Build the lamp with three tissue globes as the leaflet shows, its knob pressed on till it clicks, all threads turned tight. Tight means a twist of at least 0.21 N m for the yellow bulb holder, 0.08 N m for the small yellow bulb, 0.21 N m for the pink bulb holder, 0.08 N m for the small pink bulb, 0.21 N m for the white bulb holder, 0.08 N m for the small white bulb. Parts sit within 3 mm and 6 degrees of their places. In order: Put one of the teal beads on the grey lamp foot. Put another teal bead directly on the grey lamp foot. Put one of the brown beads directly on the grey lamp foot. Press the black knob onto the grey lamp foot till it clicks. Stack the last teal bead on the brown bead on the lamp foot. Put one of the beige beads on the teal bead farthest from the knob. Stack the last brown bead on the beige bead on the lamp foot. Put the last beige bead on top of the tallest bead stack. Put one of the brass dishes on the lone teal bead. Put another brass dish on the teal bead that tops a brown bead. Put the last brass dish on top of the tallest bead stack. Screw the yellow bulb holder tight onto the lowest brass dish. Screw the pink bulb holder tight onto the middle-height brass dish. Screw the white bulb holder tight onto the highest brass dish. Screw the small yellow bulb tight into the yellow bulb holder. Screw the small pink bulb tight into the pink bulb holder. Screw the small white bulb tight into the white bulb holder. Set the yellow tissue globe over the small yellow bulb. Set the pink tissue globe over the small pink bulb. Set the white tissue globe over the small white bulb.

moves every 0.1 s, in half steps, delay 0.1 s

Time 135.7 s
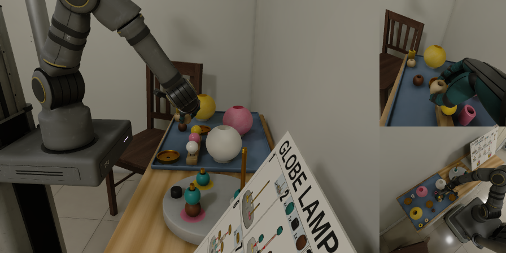C522 R495576460477585548564476573026t513519604i518558605m503558605e440483407

R531444403500542500500
R531450403500544500500
R531456403500544500500
R532460405500544500500
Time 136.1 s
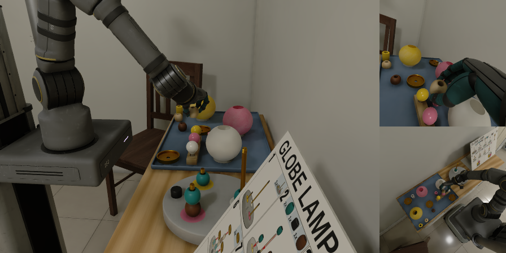C522 R501567445489585552579476556026t513519604i518558605m504558605e432479410

R532464405500544500500
R531466405500544500500t501512497i499494498m500495498
R531468403500544500500
R531468401500544500500
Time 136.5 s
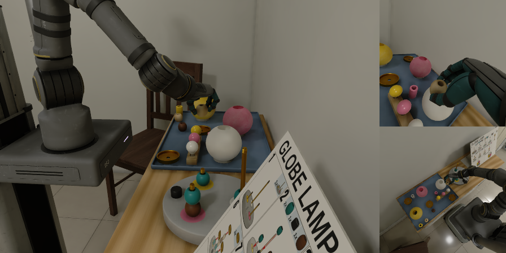C522 R507560428503585553592476532026t513519604i518558605m504558605e427477414

R533472401500544500500m500496499
R533474399500544500500
R533476397500544500500
R534478393500544500500t501513497i499492499m500495499
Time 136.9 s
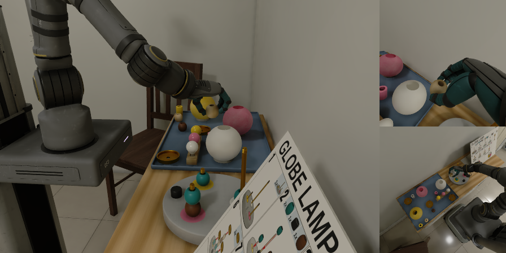C522 R514554408519585550597476503026t513519604i518558605m503558605e425477413

R536480389500542500500t501515496i499491498m500494498
R536484387498542500500t501517496i499490498
R536490391498538500500
R533498403498534500500m501494498
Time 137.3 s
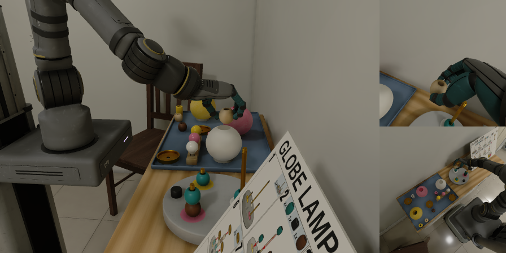C522 R520551388531585543595477478026t513519604i517558605m503558605e427478409

R527506420500526500500t501516496
R520516444500518500500
R512528467500512500500
R506530485
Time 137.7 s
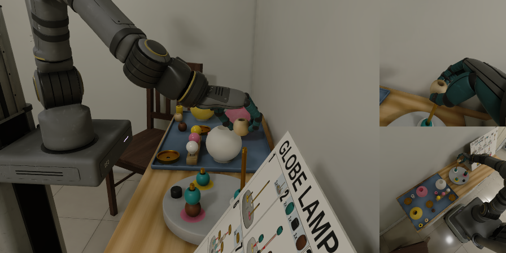C522 R525552375537585538591477465026t513519604i517558605m503558605e429480404

R503520494498504500500
hold
hold
hold
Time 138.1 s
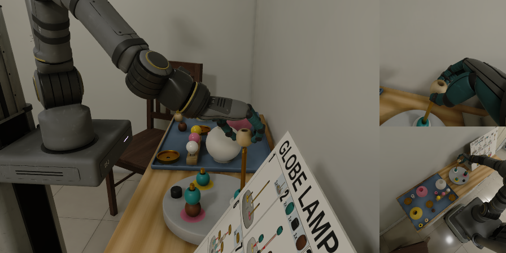C522 R525556373538585537589477462026t513519604i517558605m503558605e431481402

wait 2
R502504500
R504508500
R504512500
R502514500
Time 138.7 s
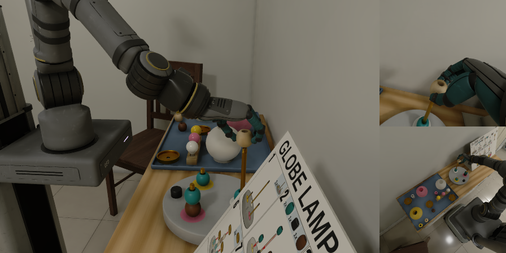C522 R525556373538585536589477462026t513519604i517558605m503558605e431481402

R500518500
R500522500
R500530500
R500540500
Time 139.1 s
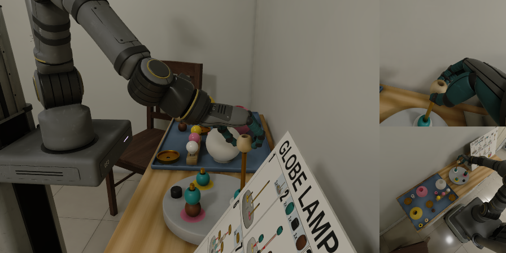C522 R526560373538585536589477462026t513519604i517558605m503558605e432482400

R500552498
R500560498
R500564498
R500564500
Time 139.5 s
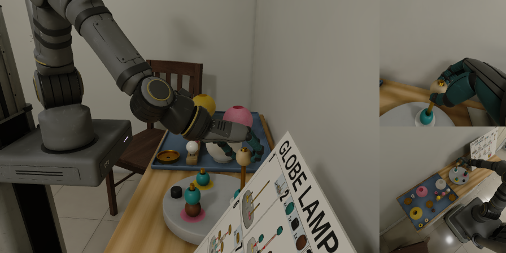C522 R526568373538585537589476462026t513519604i517558605m503558605e434484396

R500560500
R500556500
R500544500
R502534500
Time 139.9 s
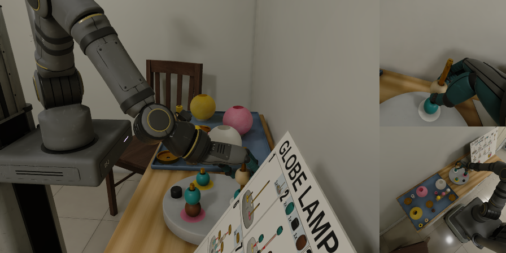C522 R526579373538585537589477462026t513519604i517558605m503558605e438489390

R502518500
hold
hold
Rt500512497i500492498m500495498
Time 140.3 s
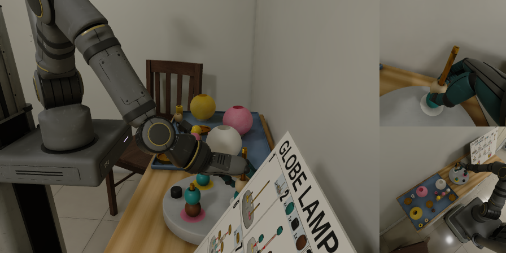C522 R526583373538585537589476462026t513519604i517558605m504558605e440491388

Rt500504499i500497499m500498499
Rt500499500i500501500m500501500
Rt500499500i500502500
Rt500499500i500502500m500502500
R498498498t500498500i500502500m500503500
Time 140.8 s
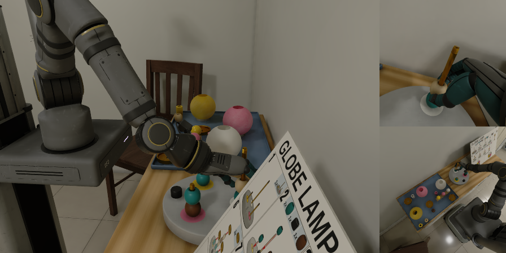C522 R526583373538585536589477462030t513517604i518560605m503559605e440491388

R491482491t500495500i500505500m500506500
R484462482t500492500i500508500m500509500
R475436473500492500500
R467420466500482502500t500496500
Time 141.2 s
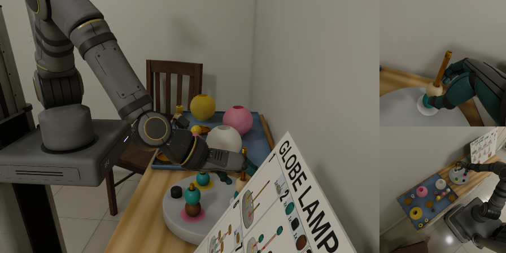C522 R523577371538585537590476463044t513511605i518568605m503568605e437488390

R465420466498478504500
R471426475497480506500
R479432494497480506500
R485436512499480506500
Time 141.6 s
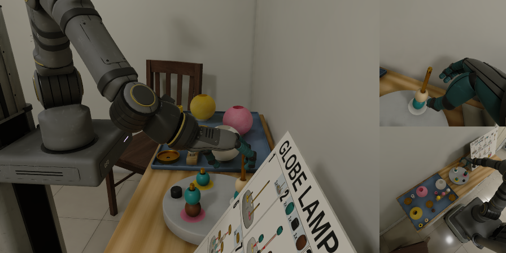C522 R518564366531587540594478475047t513509605i518569605m503569605e432484395

R486444541498478504500
R483454565498474504500
R480466592495468506500
R478478610495464508500
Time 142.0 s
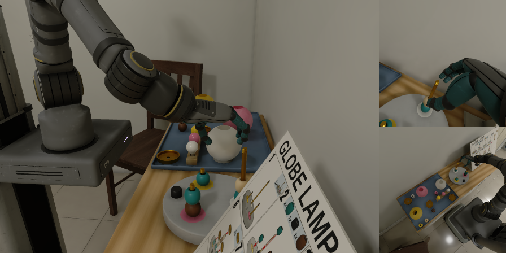C522 R514555376522588542598480490047t513509605i518569605m503569605e429480402

R477490622495460508500
R476500628493458505500
R478510628493456505500
R480514627493454505500
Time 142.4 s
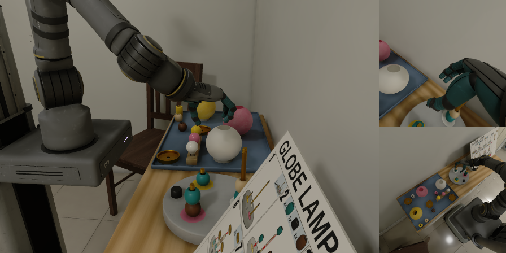C522 R510554396510590542598484512047t513509605i518569605m503569605e427478409

R480518625493454505500
R480522625491456505500
R478526624491456505500
R479528622492456503500
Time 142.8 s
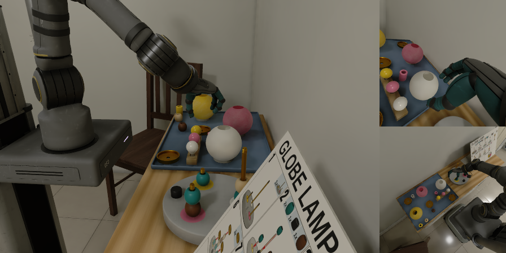C522 R505558421494593537590489543047t513509605i518569605m503569605e425477416

R481530623492456503500
R480532625492456501500
R480534625490458501500
R478536624490458499500
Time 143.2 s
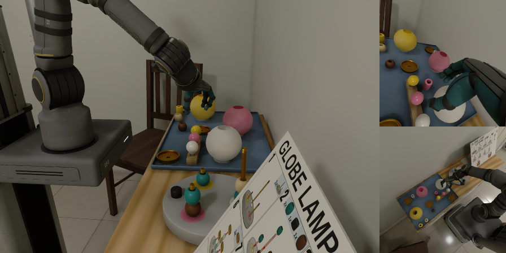C522 R502563441485594530577492563047t513509605i518569605m503569605e427477417

R479538622492460499500
R479540622492460499500e549514489
R479544620492462499500
R479546618492464497500
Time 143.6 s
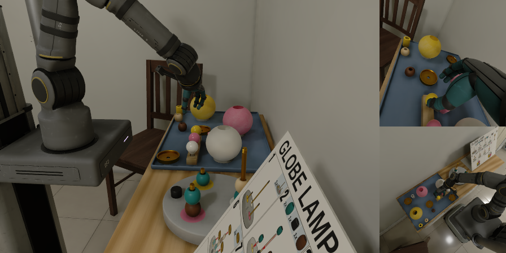C522 R497571462479596519559497581047t513509605i518569605m503569605e434478417

R477550614494466497500
R478552606496470498500
R479556578496478498500
R483552548498486498500
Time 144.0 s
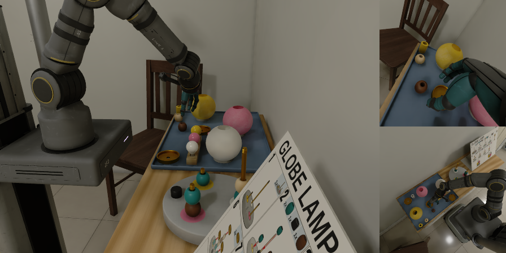C522 R493581484477597510539500592047t513509605i518569605m503569605e449485419

R490536521
hold
hold
hold
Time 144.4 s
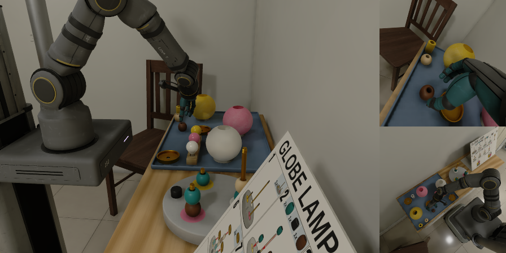C522 R492586487477597509537500593047t513509605i518569605m503569605e453488419

R496514502
R492530503
R489542505
R490542503
R492536503
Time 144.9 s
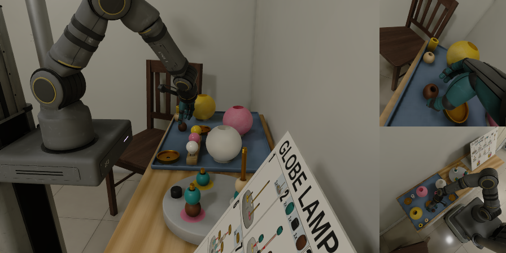C522 R490591488477597509537500593047t513509605i518569605m503569605e457491418

R494526501
R496516500
hold
hold
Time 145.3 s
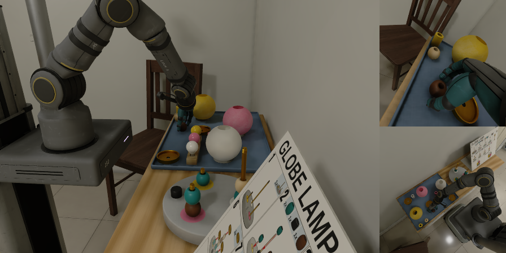C522 R489596488477597509537500593047t513509605i518569605m503569605e460494417

hold
Rt500504500i500497500m500497500
Rt500506500i500495500m500495500
Rt500506500i500495500m500495500
Rt500505500i500495500m500495500
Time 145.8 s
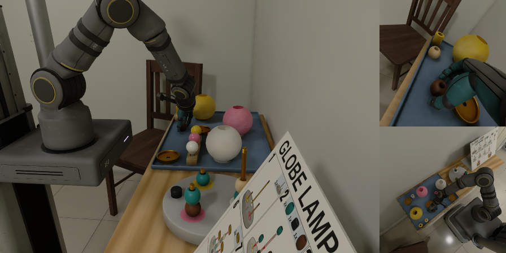C522 R489596488477597509537500593038t513514605i518565605m503565605e460494417

Rt500504500i500495500m500495500
Rt500504500i500495500m500495500
Rt500504500i500495500m500495500
Rt500504500i500495500m500495500
